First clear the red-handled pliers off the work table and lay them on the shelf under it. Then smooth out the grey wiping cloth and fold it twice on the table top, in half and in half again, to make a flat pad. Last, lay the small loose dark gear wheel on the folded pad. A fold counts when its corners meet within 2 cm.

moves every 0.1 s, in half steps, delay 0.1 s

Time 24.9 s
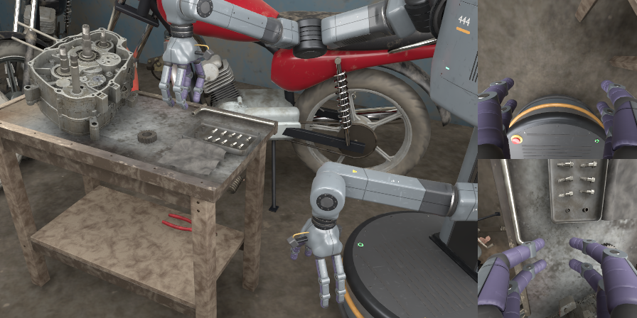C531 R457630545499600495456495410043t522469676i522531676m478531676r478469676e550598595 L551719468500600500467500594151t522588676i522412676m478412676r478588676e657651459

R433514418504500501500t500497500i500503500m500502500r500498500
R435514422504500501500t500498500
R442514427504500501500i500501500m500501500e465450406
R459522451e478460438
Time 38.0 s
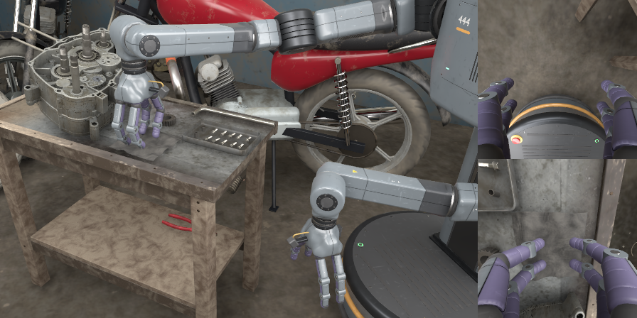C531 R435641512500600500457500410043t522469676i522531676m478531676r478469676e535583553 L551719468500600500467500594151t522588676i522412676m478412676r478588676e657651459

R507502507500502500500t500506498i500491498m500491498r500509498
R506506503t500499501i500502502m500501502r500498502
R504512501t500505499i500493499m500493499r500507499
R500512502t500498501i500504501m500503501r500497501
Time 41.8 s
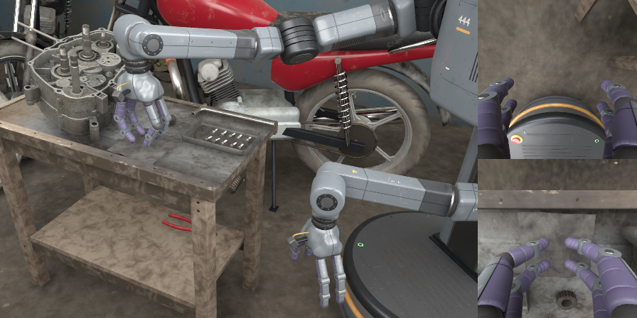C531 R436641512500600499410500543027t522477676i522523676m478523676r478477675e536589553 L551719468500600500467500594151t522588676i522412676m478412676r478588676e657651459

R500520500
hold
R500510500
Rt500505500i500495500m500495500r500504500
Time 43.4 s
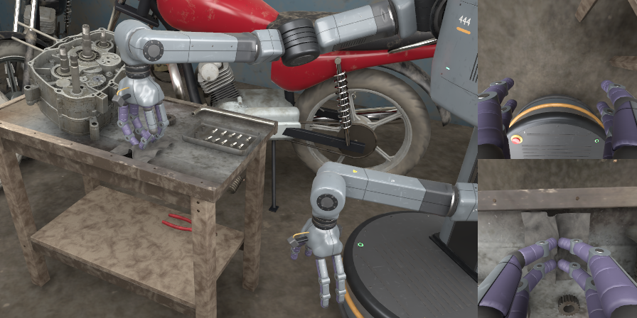C531 R436643512499600499410500543000t522491677i522510677m478509676r478489676e536590553 L551719468500600500467500594151t522588676i522412676m478412676r478588676e657651459

Rm500494500r500506500
Rt500503498i500496498m500496499r500502499
Rt500512495i500484493m500486493r500514493
Rt500520491i500473487m500475486r500525486
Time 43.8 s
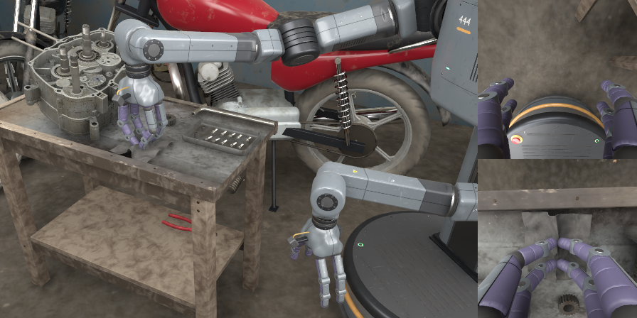C531 R436643512499600499410500543000t522491677i522510677m478507677r478491677e536590552 L551719468500600500467500594151t522588676i522412676m478412676r478588676e657651459

Rt500526487i500465480m500467480r500534480
Rm500467480
hold
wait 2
R500494502
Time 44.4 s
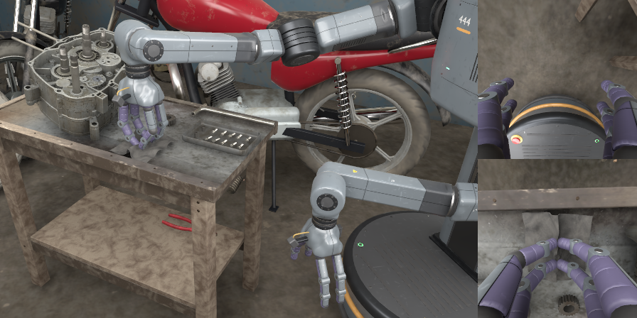C531 R436643512499600499410500543000t522493676i522509676m478506676r478491676e536590552 L551719468500600500467500594151t522588676i522412676m478412676r478588676e657651459

R500476502
R500452500
R502434500
R499436496500496502500
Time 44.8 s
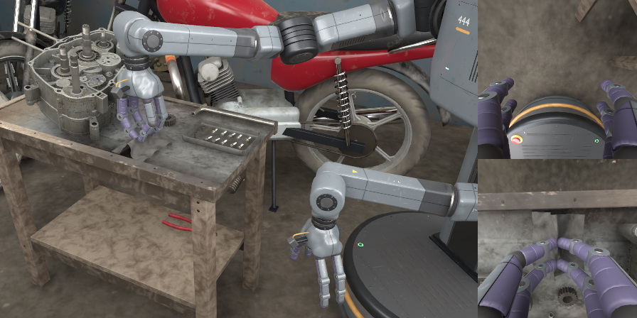C531 R436636512500600499410500543000t522492677i522509676m478506676r478491676e536588553 L551719468500600500467500594151t522588676i522412676m478412676r478588676e657651459

R497452492500490502500t500524486
R494470485499480504500
R493484481497472508500e498494512
R493494479497468510500
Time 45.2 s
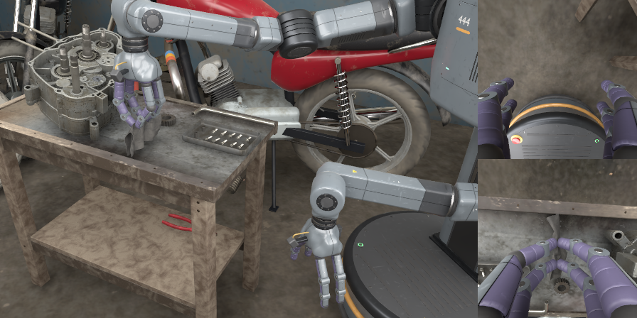C531 R435627510497600498406497533000t522492677i522509676m478506676r478492676e535584552 L551719468500600500467500594151t522588676i522412676m478412676r478588676e657651459

R491498477497468510500
R491500475497466510500
R491498475497466510500
R491498475498466512500
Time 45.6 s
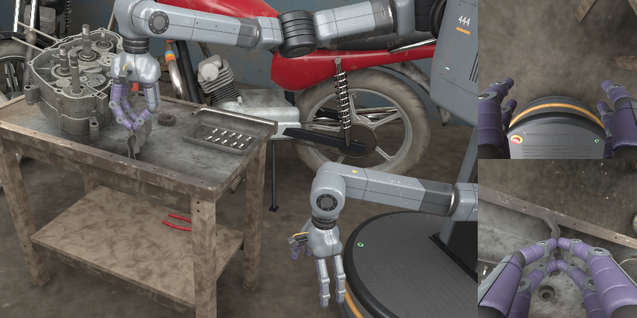C531 R433626505489599495401490508000t521492677i522509676m478505676r478493675e535584554 L551719468500600500467500594151t522588676i522412676m478412676r478588676e657651459

R491500477498466512500
R489500477495466511500
R489498475495466511500
R491498475497466510500
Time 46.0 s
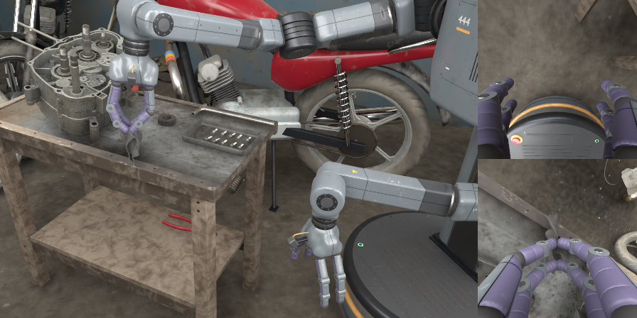C531 R430626499483598489403481482000t521492677i522509676m478505676r478493675e535586555 L551719468500600500467500594151t522588676i522412676m478412676r478588676e657651459

R491498475497466510500
R489498475498466512500
R491498477498466512500
R491498477495466511500
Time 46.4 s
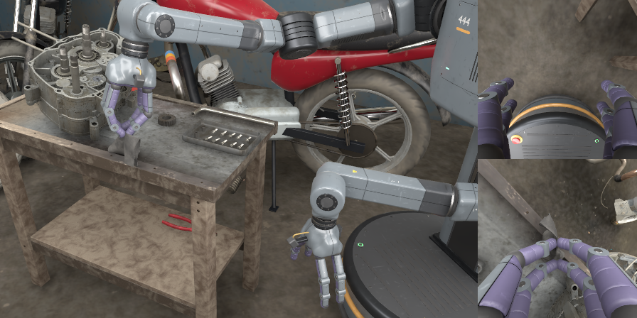C531 R428626494479596483412474461000t521491677i522508676m478505676r478493675e535586555 L551719468500600500467500594151t522588676i522412676m478412676r478588676e657651459

R489498475495466511500
R489500475497466510500
R489500477497466510500
R491504477495466511500
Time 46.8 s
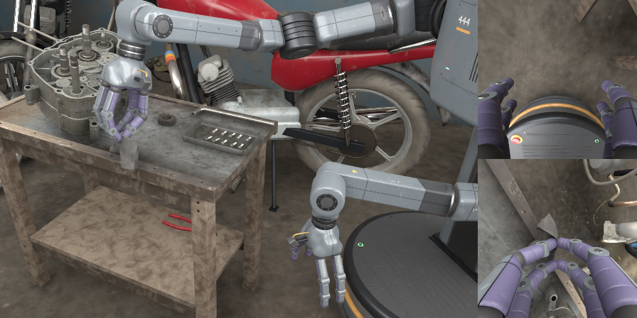C531 R426626489477594475428466440000t521491677i522508676m478505676r478493675e535586554 L551719468500600500467500594151t522588676i522412676m478412676r478588676e657651459

R491512475493468511500
R488530473491468511500
R487544476491468509500
R489544481491474507500
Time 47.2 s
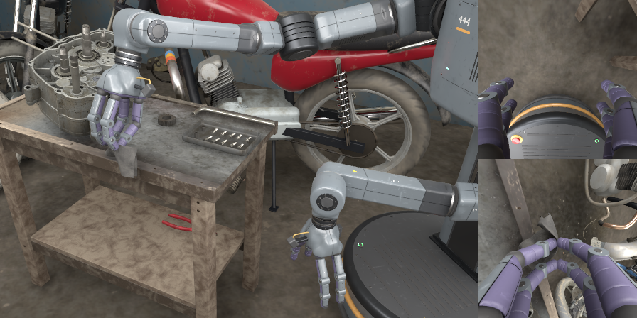C531 R423630482477590464451457424000t521491677i522508676m478505676r478493675e535586552 L551719468500600500467500594151t522588676i522412676m478412676r478588676e657651459

R492534485493480505500
R495518493496490503500
hold
R500500500
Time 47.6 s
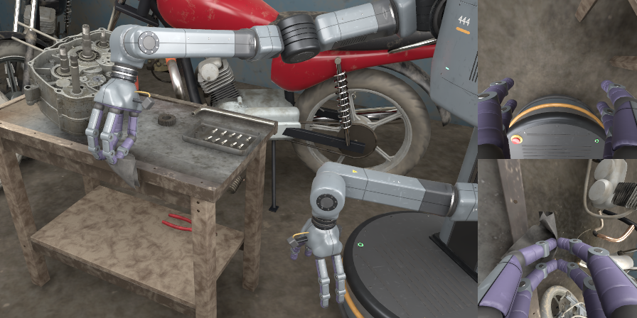C531 R422636479480588457462453421000t522491677i522508676m478505676r478493675e536586547 L551719468500600500467500594151t522588676i522412676m478412676r478588676e657651459

hold
hold
hold
hold
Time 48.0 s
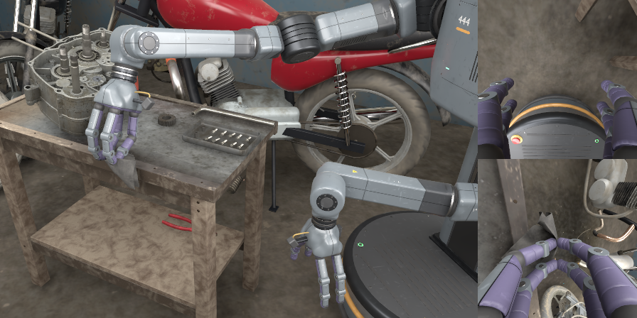C531 R422636479479588457462453421000t522491677i522508676m478505676r478493675e536586547 L551719468500600500467500594151t522588676i522412676m478412676r478588676e657651459

hold
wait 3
Rt501526486
hold
hold
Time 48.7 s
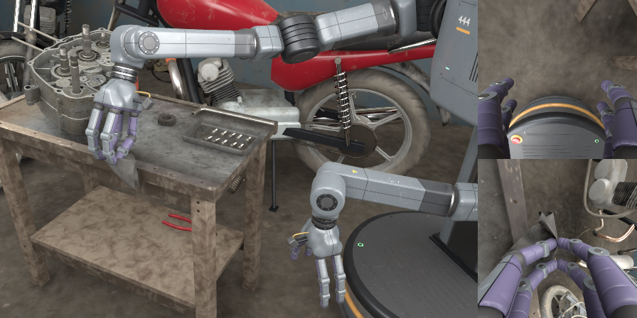C531 R422636479479588457462453421000t521491677i522508676m478505676r478493675e536586547 L551719468500600500467500594151t522588676i522412676m478412676r478588676e657651459

hold
hold
hold
hold
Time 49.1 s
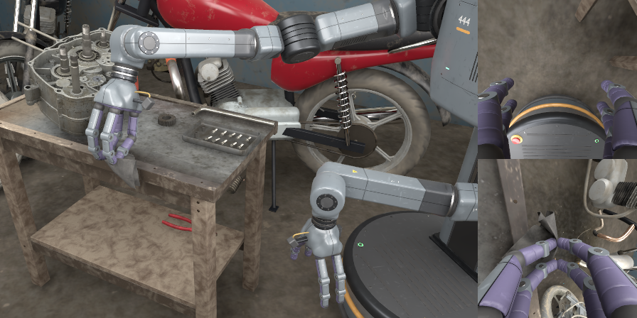C531 R422636479479588457462453421000t522491677i522508676m478505676r478493675e536586547 L551719468500600500467500594151t522588676i522412676m478412676r478588676e657651459

hold
hold
hold
hold
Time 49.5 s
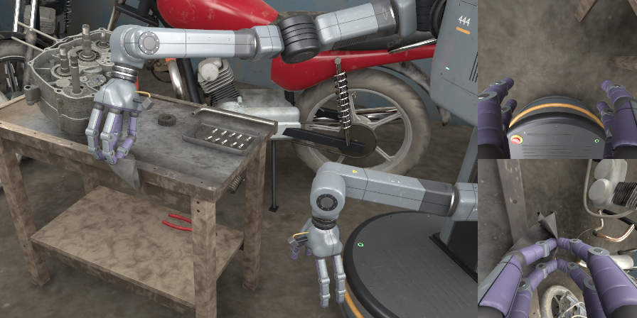C531 R422636479479588457462453421000t522491677i522508676m478505676r478493675e536586547 L551719468500600500467500594151t522588676i522412676m478412676r478588676e657651459

hold
hold
hold
hold
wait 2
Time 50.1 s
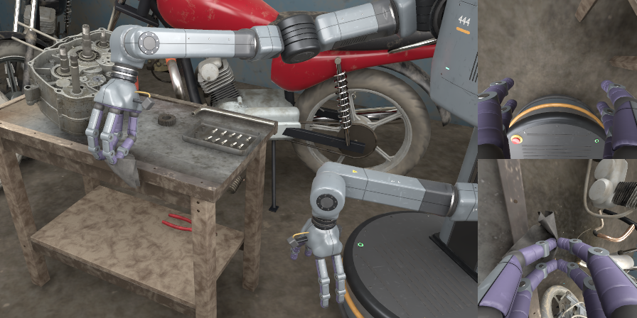C531 R422636479479588457462453421000t522491677i522508676m478505676r478493675e536586547 L551719468500600500467500594151t522588676i522412676m478412676r478588676e657651459

hold
hold
hold
hold
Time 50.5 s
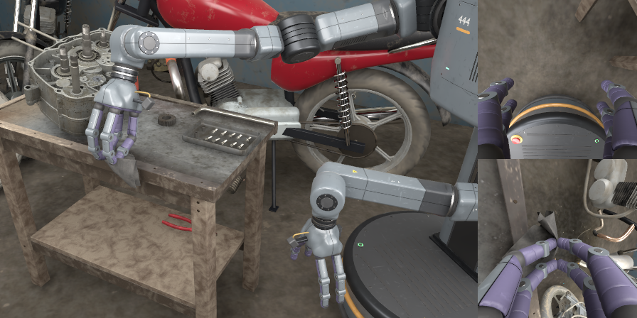C531 R422636479479588457462453421000t522491677i522508676m478505676r478493675e536586547 L551719468500600500467500594151t522588676i522412676m478412676r478588676e657651459

hold
hold
hold
hold
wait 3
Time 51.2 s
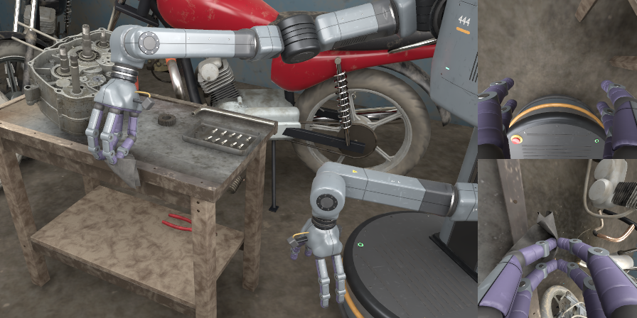C531 R422636479479588457462453421000t522491677i522508676m478505676r478493675e536586547 L551719468500600500467500594151t522588676i522412676m478412676r478588676e657651459

hold
hold
hold
hold
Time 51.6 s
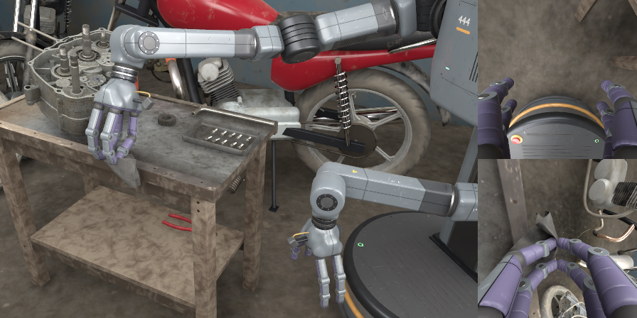C531 R422636479480588457462453421000t522491677i522508676m478505676r478493675e536586547 L551719468500600500467500594151t522588676i522412676m478412676r478588676e657651459

hold
hold
hold
hold
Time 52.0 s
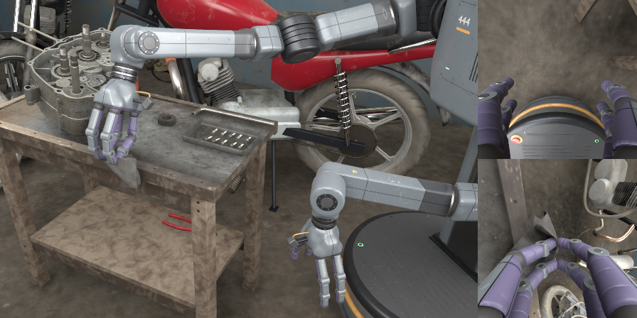C531 R422636479479588457462453421000t522491677i522508676m478505676r478493675e536586547 L551719468500600500467500594151t522588676i522412676m478412676r478588676e657651459

hold
hold
hold
hold
hold
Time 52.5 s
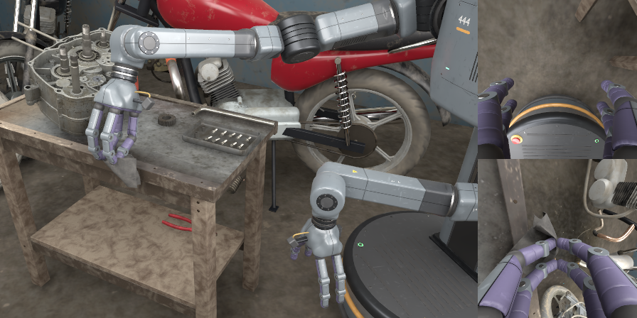C531 R422636479479588457462453421000t522491677i522507675m478505676r478493675e536586547 L551719468500600500467500594151t522588676i522412676m478412676r478588676e657651459

hold
hold
hold
hold
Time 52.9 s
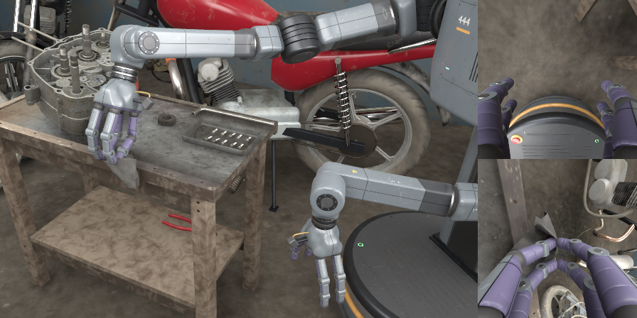C531 R422636479479588457462453421000t522491677i522507675m478505676r478493675e536586547 L551719468500600500467500594151t522588676i522412676m478412676r478588676e657651459

hold
hold
hold
hold
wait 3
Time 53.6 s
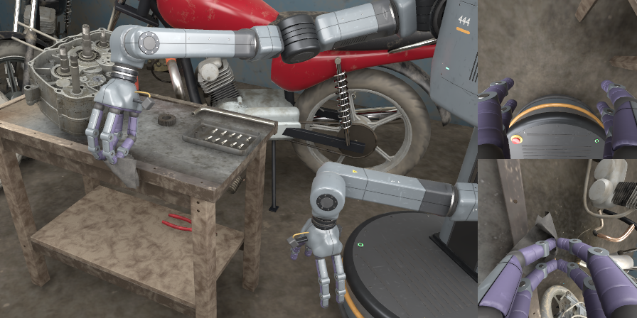C531 R422636479480588457462453421000t522491677i522507675m478505676r478493675e536586547 L551719468500600500467500594151t522588676i522412676m478412676r478588676e657651459

R502486498
R501472492
R499460490
R500456488
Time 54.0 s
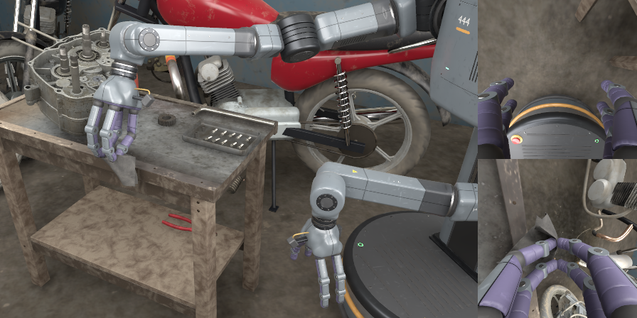C531 R422634479479588457462453421000t522491677i522507675m478505676r478493675e535585547 L551719468500600500467500594151t522588676i522412676m478412676r478588676e657651459

R500454488498500500500
R501456490
R499460490e498474498
R499466492e498476498
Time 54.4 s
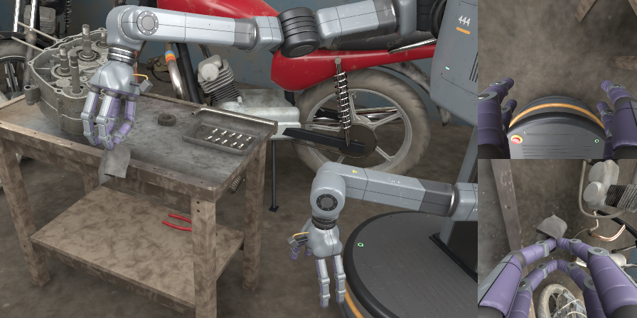C531 R422624476479588456462452421000t522491677i522507675m478505676r478493675e535580545 L551719468500600500467500594151t522588676i522412676m478412676r478588676e657651459

R499482496e502490498
Re502498498
hold
hold
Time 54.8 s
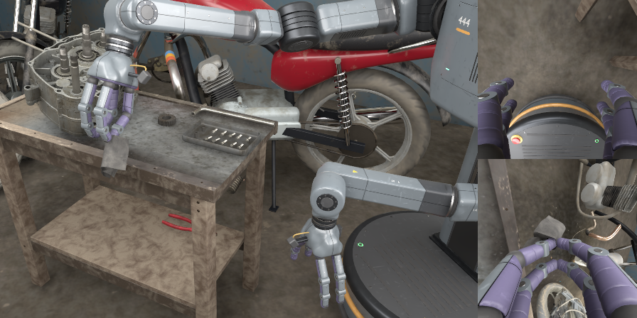C531 R422619475479588456462452421000t522491677i522507675m478505676r478493675e534577545 L551719468500600500467500594151t522588676i522412676m478412676r478588676e657652459

hold
hold
hold
hold
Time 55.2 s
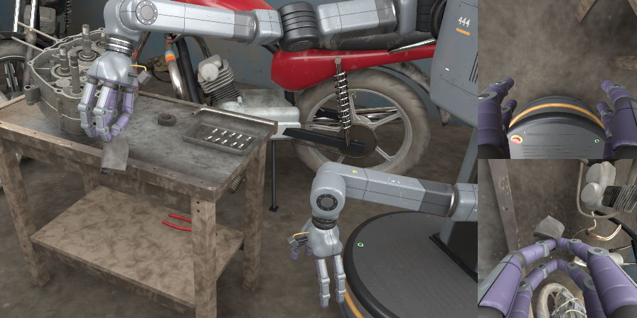C531 R421619475479588457462452421000t522491677i522507675m478505676r478493675e534577545 L551719468500600500467500594151t522588676i522412676m478412676r478588676e657652459

hold
hold
hold
hold
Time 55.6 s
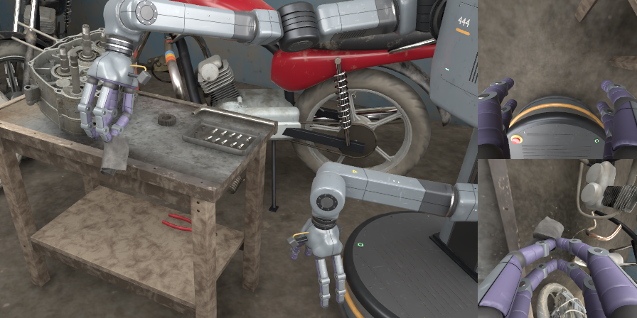C531 R421619475479588457462452421000t522491677i522507675m478505676r478493675e534577545 L551719468500600500467500594151t522588676i522412676m478412676r478588676e657652459

hold
hold
hold
hold
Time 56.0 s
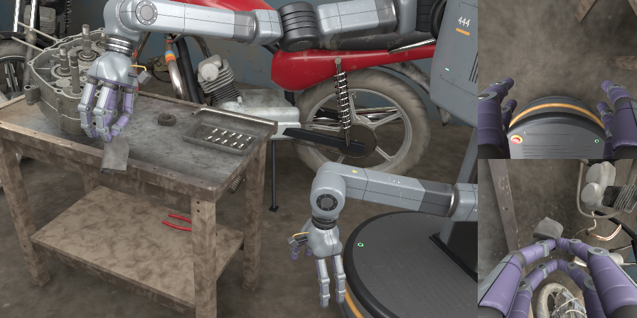C531 R421619475479588457462452421000t522491677i522507675m478505676r478493675e534577545 L551719468500600500467500594151t522588676i522412676m478412676r478588676e657652459

hold
hold
hold
hold
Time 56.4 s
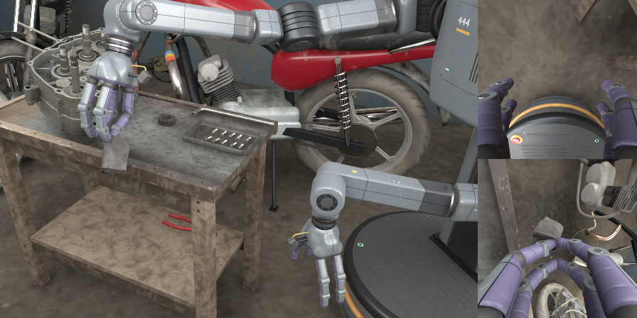C531 R421619475479588456462452421000t522491677i522507675m478505676r478493675e534577545 L551719468500600500467500594151t522588676i522412676m478412676r478588676e657652459

hold
hold
hold
hold
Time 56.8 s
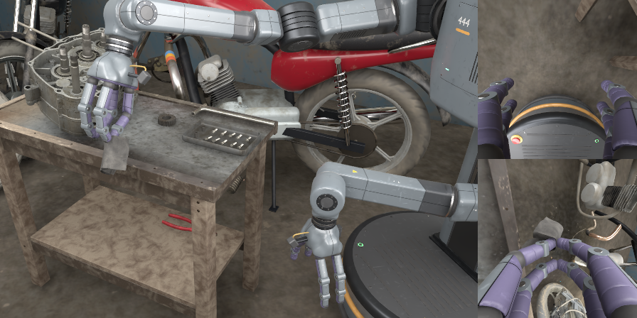C531 R421619475479588456462452421000t522491677i522507675m478505676r478493675e534577545 L551719468500600500467500594151t522588676i522412676m478412676r478588676e657652459

hold
hold
hold
hold
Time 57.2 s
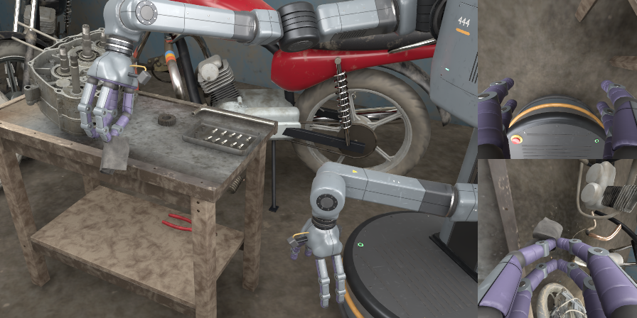C531 R421619475479588457462452421000t522491677i522507675m478505676r478493675e534577545 L551719468500600500467500594151t522588676i522412676m478412676r478588676e657652459

hold
hold
hold
hold
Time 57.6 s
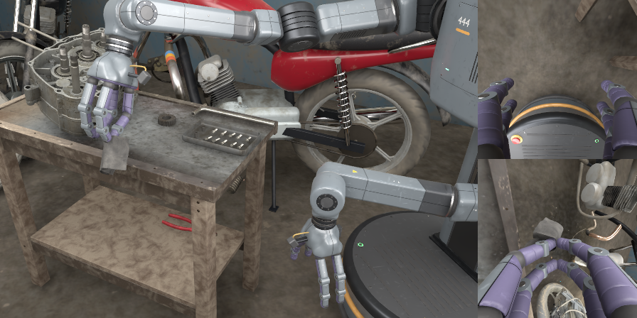C531 R421619475479588456462452421000t522491677i522507675m478505676r478493675e534577545 L551719468500600500467500594151t522588676i522412676m478412676r478588676e657652459

hold
hold
hold
hold
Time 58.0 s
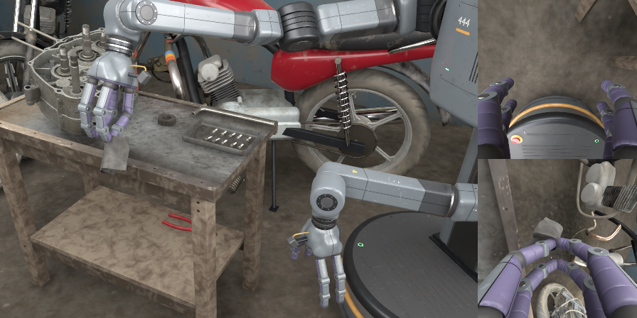C531 R421619475479588456462452421000t522491677i522507675m478505676r478493675e534577545 L551719468500600500467500594151t522588676i522412676m478412676r478588676e657652459

hold
hold
hold
hold
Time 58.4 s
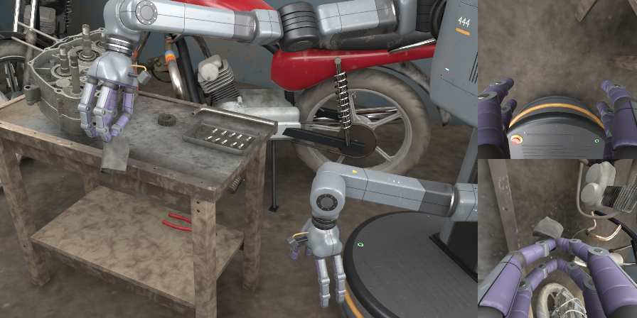C531 R421619475479588456462452421000t522491677i522507675m478505676r478493675e534577545 L551719468500600500467500594151t522588676i522412676m478412676r478588676e657652459

hold
hold
hold
hold
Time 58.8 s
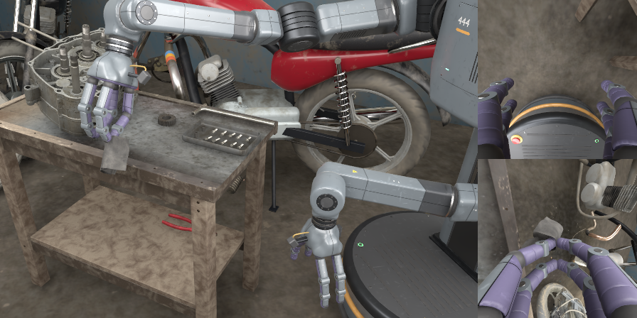C531 R421619475479588456462452421000t522491677i522507675m478505676r478493675e534577545 L551719468500600500467500594151t522588676i522412676m478412676r478588676e657652459

hold
hold
hold
hold
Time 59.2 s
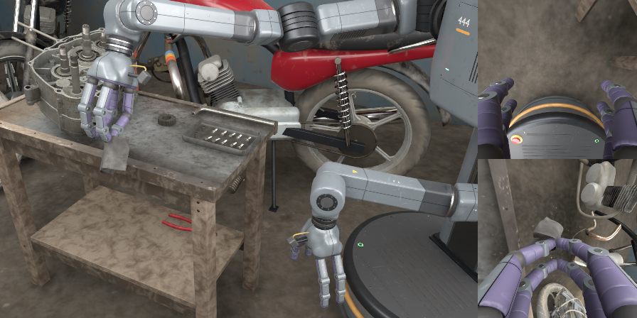C531 R421619475479588456462452421000t522491677i522507675m478505676r478493675e534577545 L551719468500600500467500594151t522588676i522412676m478412676r478588676e657652459

hold
hold
hold
hold
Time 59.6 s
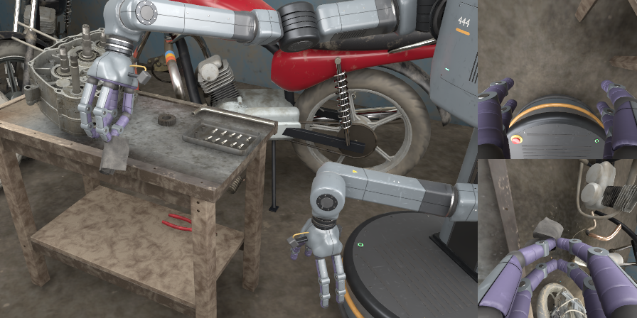C531 R421619475479588456462452421000t522490677i522507675m478505676r478493675e534577545 L551719468500600500467500594151t522588676i522412676m478412676r478588676e657652459

hold
hold
R507494509497510496500
R514490516495520491500
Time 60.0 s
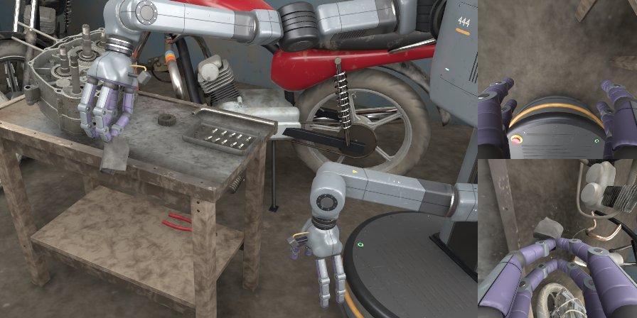C531 R421619475479588456462452421000t522490677i522507675m478505676r478493675e534577545 L551719468500600500467500594151t522588676i522412676m478412676r478588676e657652459

R517490524492526487500
R520488526490528485500
R522488525490530483500
R522490525492530483500
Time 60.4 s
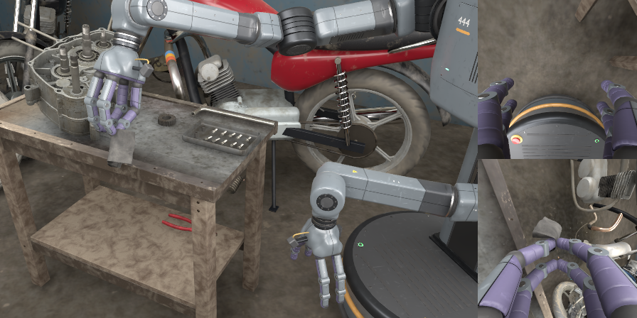C531 R424617479479587456446452431000t522491677i522507675m478505676r478493675e535583554 L551719468500600500467500594151t522588676i522412676m478412676r478588676e657652459

R524490525492528483500
R524492527490530483500
R524496531490530483500
R524498531492530483500
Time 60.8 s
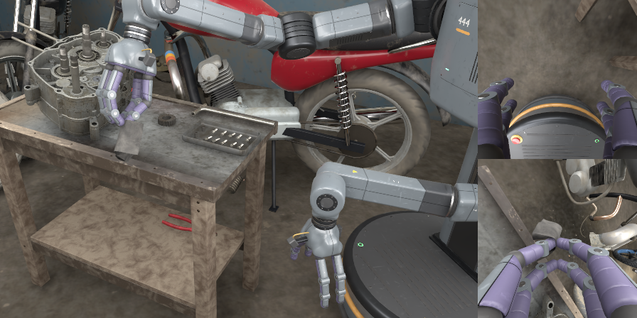C531 R430615485479586454424456452000t522491677i522507675m478505676r478493675e536589563 L551719468500600500467500594151t522588676i522412676m478412676r478588676e657652459

R526498531492530483500
R526498531490528483500
R527500533490528483500
R527500533492530483500
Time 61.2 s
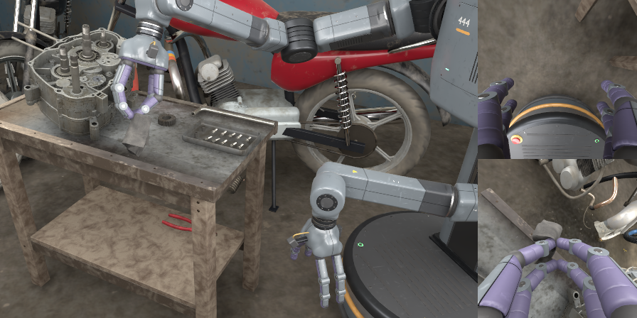C531 R435614491479586453412462471000t522491677i522507675m478505676r478493675e539594572 L551719468500600500467500594151t522588676i522412676m478412676r478588676e657652459

R527500533492530483500
R528500531492528485500
R527500533492528485500
R527500533490530483500
